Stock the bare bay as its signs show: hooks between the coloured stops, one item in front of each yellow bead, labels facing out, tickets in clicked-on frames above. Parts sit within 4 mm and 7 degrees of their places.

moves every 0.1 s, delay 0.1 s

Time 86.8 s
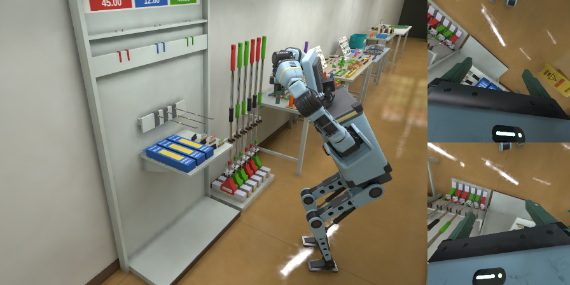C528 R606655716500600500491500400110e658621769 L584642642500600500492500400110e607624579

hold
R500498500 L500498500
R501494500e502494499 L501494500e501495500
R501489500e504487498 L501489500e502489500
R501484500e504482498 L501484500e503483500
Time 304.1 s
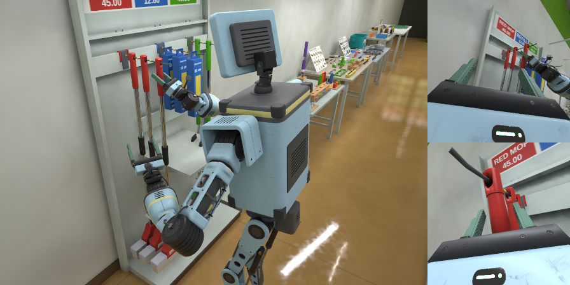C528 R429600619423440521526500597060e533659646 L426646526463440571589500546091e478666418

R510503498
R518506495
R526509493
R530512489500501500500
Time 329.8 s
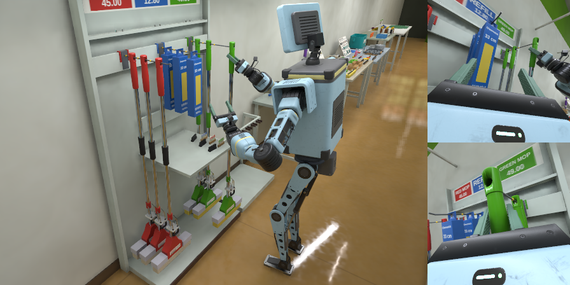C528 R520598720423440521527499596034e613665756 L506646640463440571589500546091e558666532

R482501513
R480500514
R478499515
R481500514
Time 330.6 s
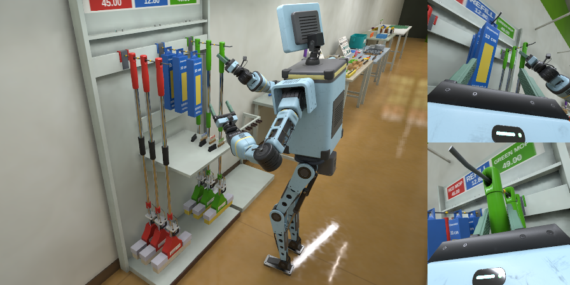C528 R506600730423440521527499596034e610663754 L506646640463440571589500546091e558666532

hold
hold
hold
hold
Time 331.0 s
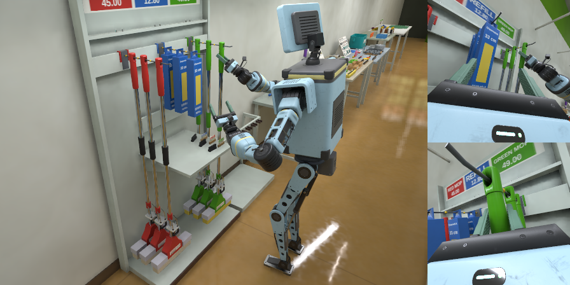C528 R506600730423440521527500596034e610663754 L506646640463440571589500546091e558666532

hold
R499499501500500500500
Re500497502
hold
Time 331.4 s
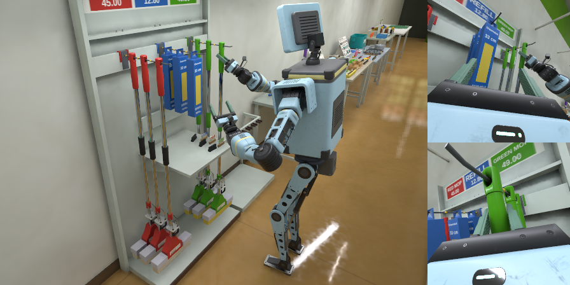C528 R506600730423440521527500596034e610663754 L506646640463440571589500546091e558666532

hold
R501501500500500500526
hold
hold
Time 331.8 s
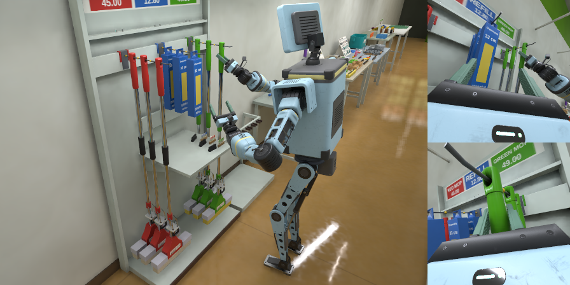C528 R506600730423440521527500596043e610662754 L506646640463440571589500546091e558666532

hold
hold
hold
R501500499 L499500501500500499497
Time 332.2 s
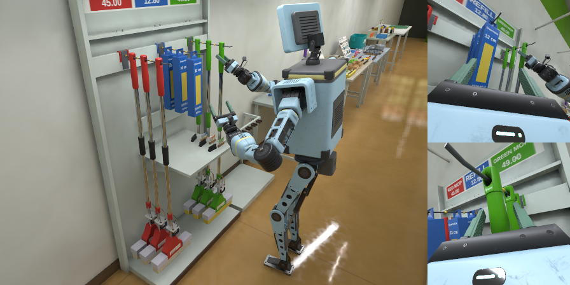C528 R506600730423440521527500596060e610662754 L506646640463440571589500546091e558666532

R506502498 L497502503498500497500
R514504496 L493504505496501494497
R524507493 L487506509494501490497
R530509492500500499516 L483509512493501486500
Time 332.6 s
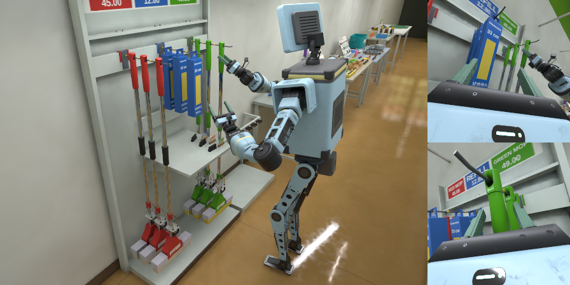C528 R510602729423440521527500596060e612664755 L504647642459446573589495546085e558666532

R529506495501498496500 L481511513492502484497
R525500499501496493500 L481511513491502484500
R519495504501495490500 L481511513491501485497
R514492506501494487500 L484510513492501486500e490499506
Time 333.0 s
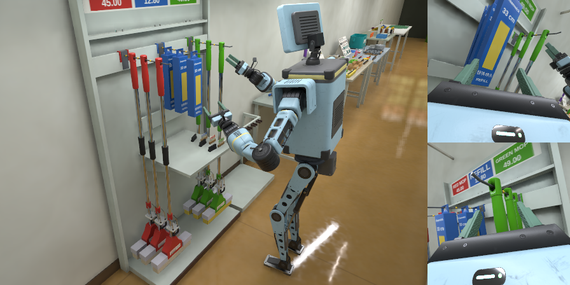C528 R522604727417446518523497597076e621665761 L496652647451466580587481545079e556667533

R513490507502493485500 L484510513492502485497e475475501
R514489508502492484500 L482511513491502484500e467461500
R513491507499494484500 L482513512492501484500e470463503
R512491505498497485500 L484512511492501485500
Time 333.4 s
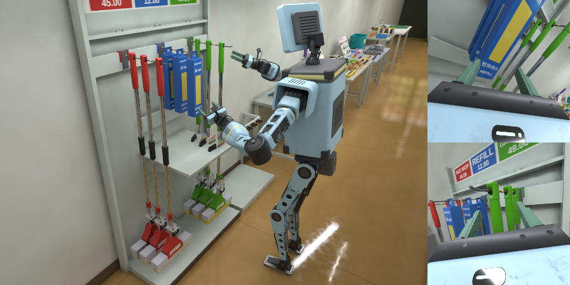C528 R528600731406466508511491599076e630650774 L488656653447487584582467547076e547660535

R511491503497499486500 L485510510492501486500
R509494503495501486500 L485511510492501486500
R509493502494502485500 L488510511492501487500
R510493502493502484500 L496511514490500490500e484486513
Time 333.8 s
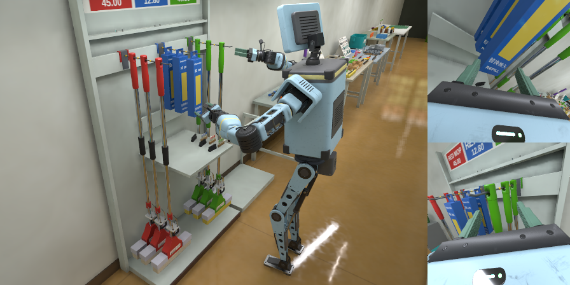C528 R532596732402484508509494599076e635635779 L482661657447506585576458550076e537648539

R512492502493503483500 L506514518488499493500e484493516
R513492502493503483500 L519518522485498497500e484499520
R512493502493503483500 L527520524483496501500
R513491502493504484500 L531519525482495503500
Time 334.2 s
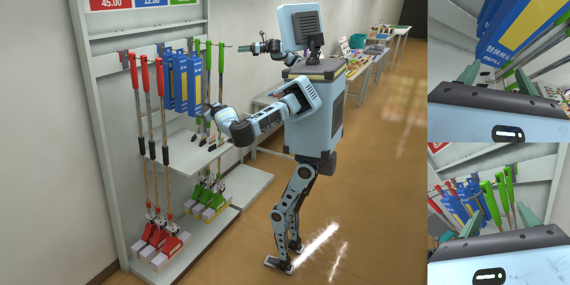C528 R538593733402513513513502599076e636622780 L485668665446528580570462561076e530645545

R513493502494505484500 L533521525482495503500
R514492502496508485500 L533519526482495504500
R515492503497511486500 L531518525484495504500
R516492505498513487500 L531519527488494505500
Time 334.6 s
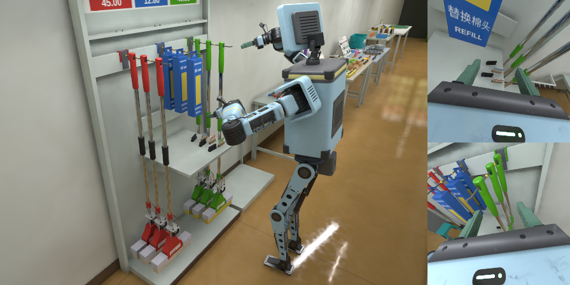C528 R544589735409536521524505597076e634610777 L500677677439544566566483573076e523652562

R515492505499513488500 L529519529492494507500
R513494504499512490500 L528520532497494509500
R511495503499509492500e500478492 L524518531500495509500
R506497502500505495500e505482495 L519514524501496507500
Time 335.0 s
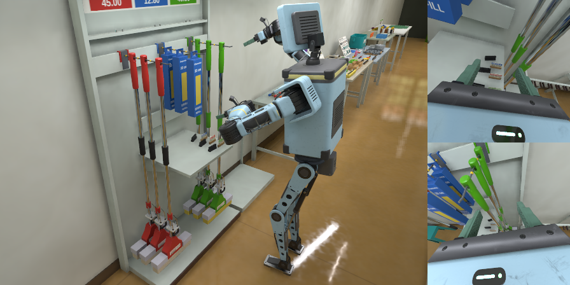C528 R550586736422551535542501591076e630599773 L512685690429543556561498579076e521664586

R503498501e506490498 L512507515502497505500
Re503496499 L506503507
hold
hold
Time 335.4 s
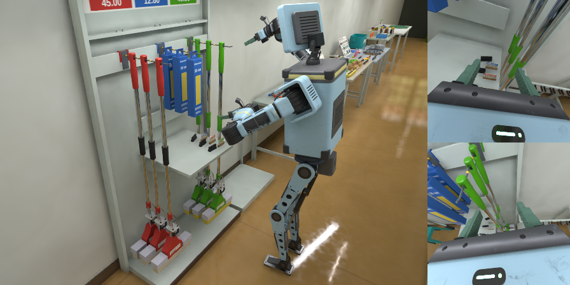C528 R551585737424553538545500589076e632594771 L517688696424537554558500581076e524670597

hold
hold
hold
hold
hold
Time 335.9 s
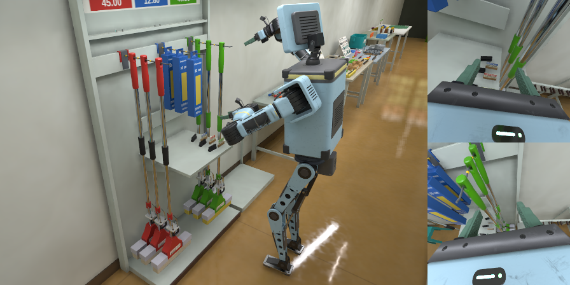C528 R551586737424553538545500590076e632594771 L517688696425537554558500581076e524670597

B501504500
B501511499
B502518498
B503523498
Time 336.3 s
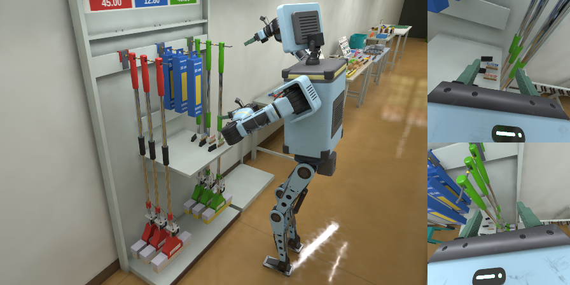C528 R550586736424553538545500589076e631594770 L516688695425537554558500581076e523670596

B504528498
B504531498
B505533497
B505534497
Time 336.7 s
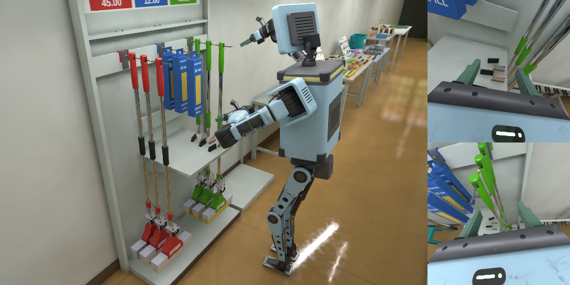C528 R543586727424553538545500589076e624594761 L508688686425537555559500581076e515670587

B504534497
B504532497
B504528498
B503523498
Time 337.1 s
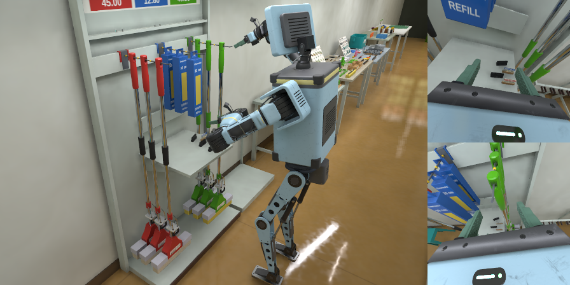C528 R534586716425553539546500589076e615594749 L498688676426537555560500580076e505670577

B502518499
B502513499
B501506499
hold
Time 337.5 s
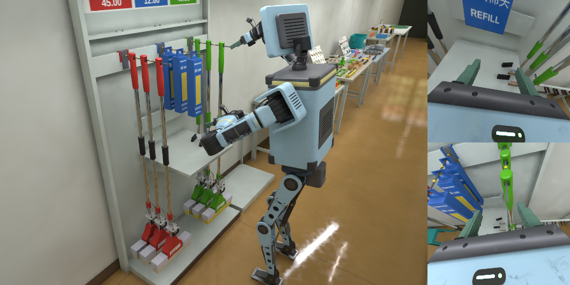C528 R528586710425553539546500589076e610594743 L493688670426537556560500580076e499670571

hold
hold
hold
hold
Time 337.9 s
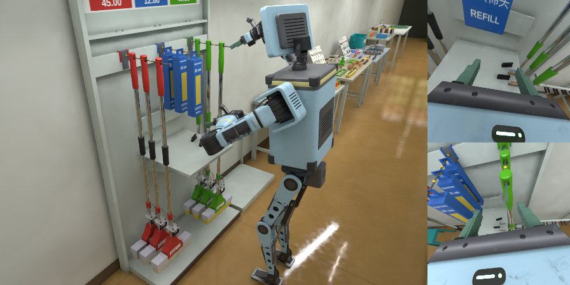C528 R529586711425553540547500588076e610594743 L493688670426537556560500580076e499670571

hold
hold
hold
L499500500500499497497
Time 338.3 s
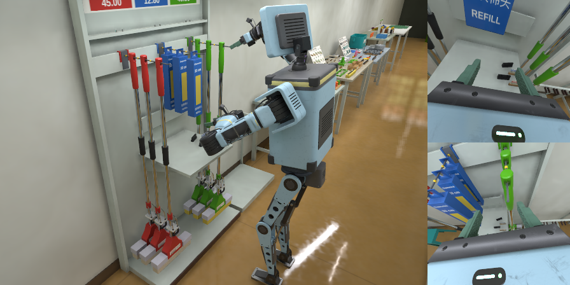C528 R528586710425553540547500589076e610594743 L493688670426537556560500580076e499670571

L497499501501499494500
L494498502502498489497
L492498503502496485500
L492498504501496483497
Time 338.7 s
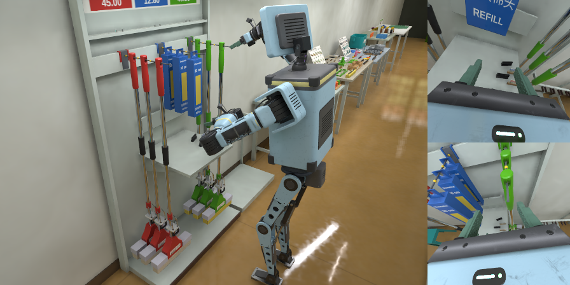C528 R528586710425553539546500589076e610594743 L492688670429543555558493581070e498670571

L492499504501496482500
L493500504502495482497
L496502506502494483500
L501509509501492484497
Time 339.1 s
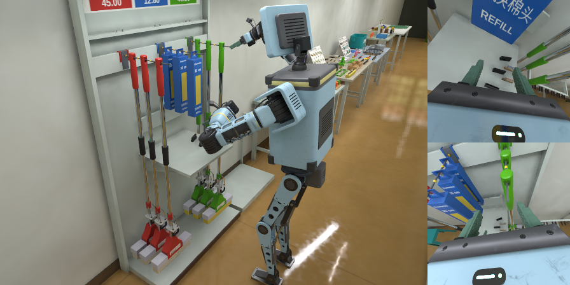C528 R528586710425553539546500589076e610594743 L488687672438559552548477584064e497668572

L506516512500489486500
L512523514499487488497
L514525516498485488500
L515526516498485489497
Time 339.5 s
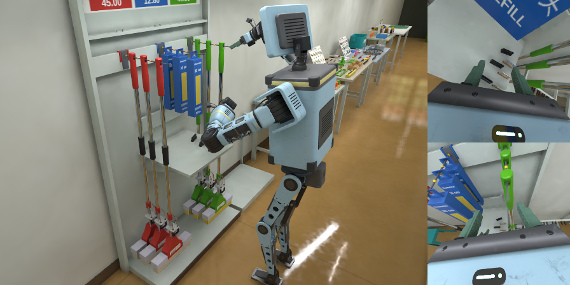C528 R528586710425553540547500589076e610594743 L491694677445572543528468590058e501672581

L516526516498485489500
L516527516498486489497
L516526517498486489500
L516526517498485488497
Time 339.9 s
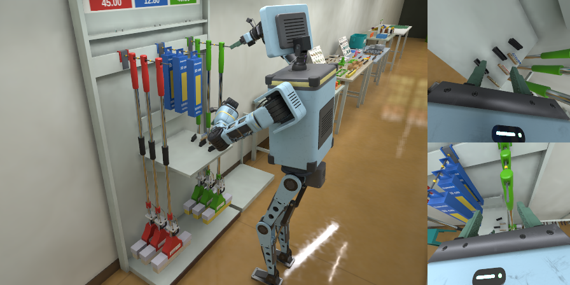C528 R528586710425553540547500589076e610594743 L497705684450582529502468595052e509677595

L515525516499485489500
L515525515498485489497
L514524514498485490500
L508518508497485492497
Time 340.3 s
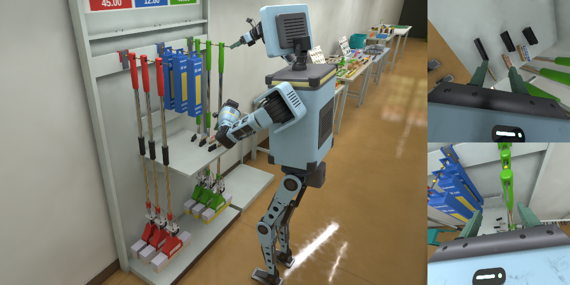C528 R528586710425553540547500589076e610594743 L504717691460590516475472593046e519679607

L501514500495485494500
L495508494493484496497
L492505490491484497500
L490503488491484498497
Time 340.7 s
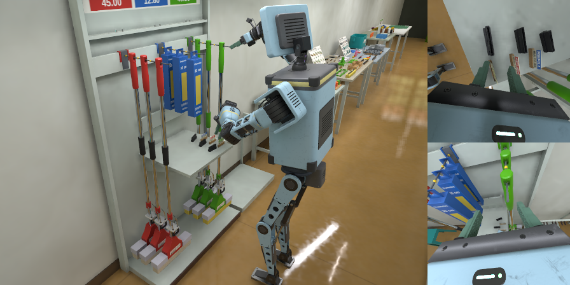C528 R528586710425553540547500589076e610594743 L505723692467594500451482585040e525678615

L490504488491484498500
L491504489492484499500
L492503489492486499500
L494502491494489499500
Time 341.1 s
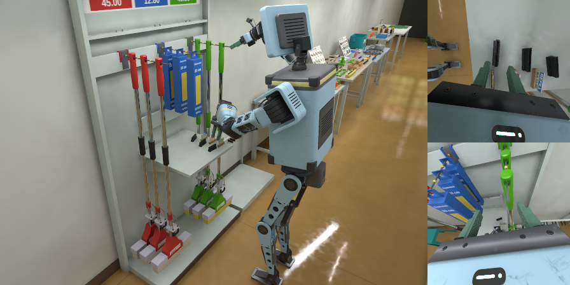C528 R528586710425553540546500589076e610594743 L501724687472594483433494574037e527673622

L496501495496493499500
hold
L499500500500499500500
hold
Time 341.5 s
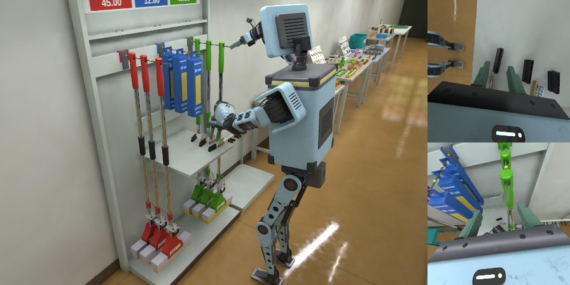C528 R528586710425553540546500589076e610594743 L499725684476593471423500564037e528670625

hold
hold
L498504497
L496508494500501500500
L494513493
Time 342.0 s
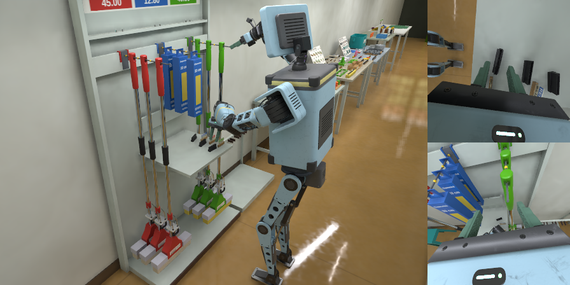C528 R529586710425553539546500589076e610594743 L498727683476593471423500563037e527671624

L494515494
L497516496
L499515498
L500511500
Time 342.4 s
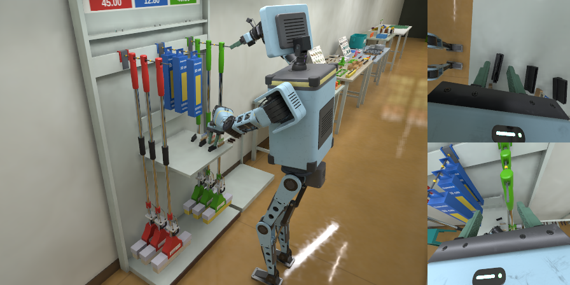C528 R528586710425553539546500589076e610594743 L496733681476593471423500564037e527673623

L500508500500500500497
L500504501
L500502500500500500497
hold
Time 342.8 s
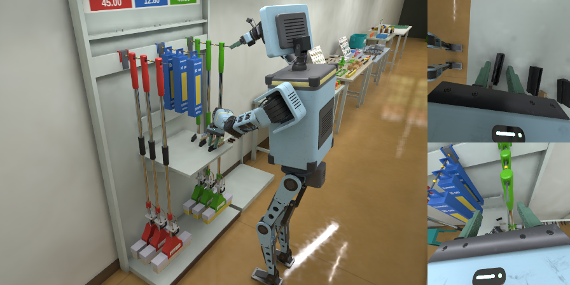C528 R528586710425553539546500589076e610594743 L496736681476593471423500564031e529673623

L500500500500500500497
hold
L500500500500501500497
hold
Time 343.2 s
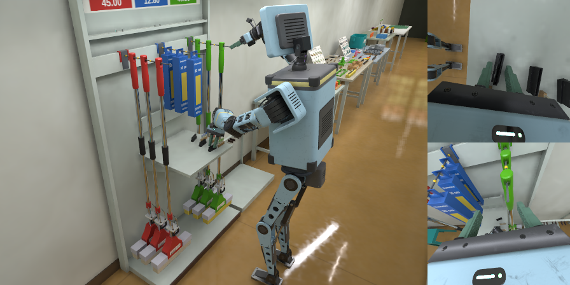C528 R528586710425553539546500589076e610594743 L496736681476593471423500564025e529673623

L500500500500500500497
hold
L500500500500500500497
hold
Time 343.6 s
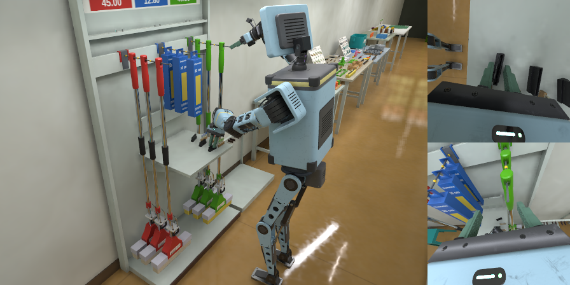C528 R528586710425553539546500589076e610594743 L496736681476593471424500564019e528673623

L500500500500500500497
L500498500
L500494500500500500497
L499487500
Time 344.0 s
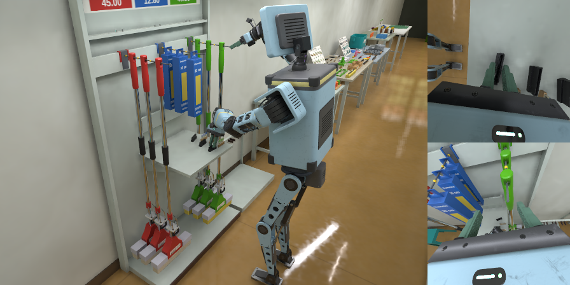C528 R528586710425553539546500589076e610594743 L496735681476593472424500565013e528673623

L498481501500501500497
L496480502500504499500
L494484502501507499497
L491494499501510499500
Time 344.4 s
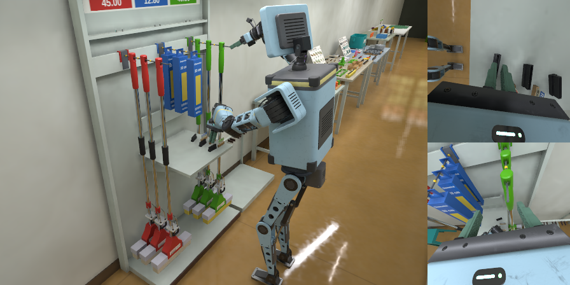C528 R528586710425553539546500589076e610594743 L495728682475593473426500568005e526672622

L487506495500513500497
L487514493499513501500
L489517493499510501500
L494516495500506501500
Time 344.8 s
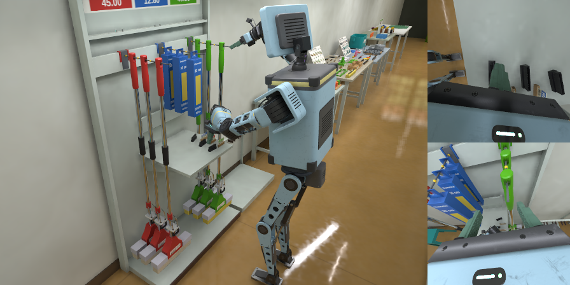C528 R528586710425553539546500589076e610594743 L490731680471593477439501580000e523674618

L497513498
L500509500
L500506500
L500504500
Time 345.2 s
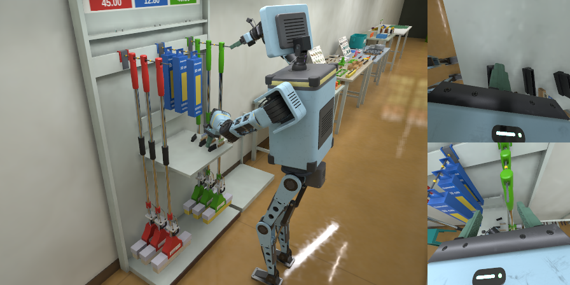C528 R528586710425553539546500589076e610594743 L489736679470593478442500582000e523675616

hold
hold
L500499500
L500497500
L500493500
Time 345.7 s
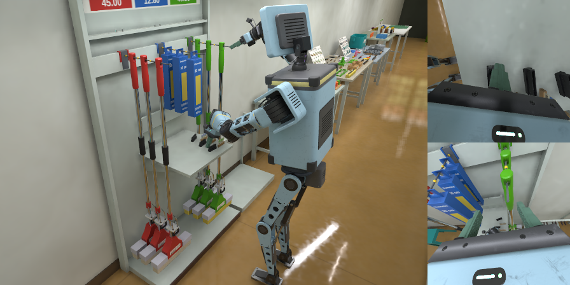C528 R528586710425553539546500589076e610594743 L489736679470593478442500582000e523676616

L501488501500499500500
L503485503500497500536
L508485505500493500500
L514487507500489500500
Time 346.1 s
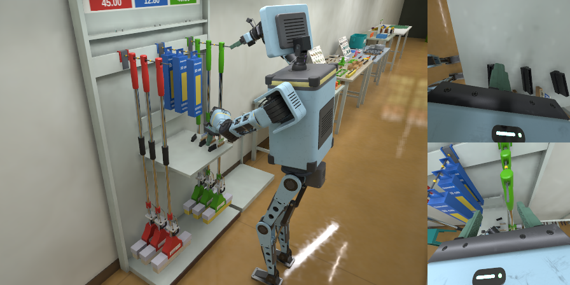C528 R528586710425553539546500589076e610594743 L489732679470593478441500580000e522675617

L517489508499487500500
L517490508499487500500
L513493506500489500500
L508496503500493500500
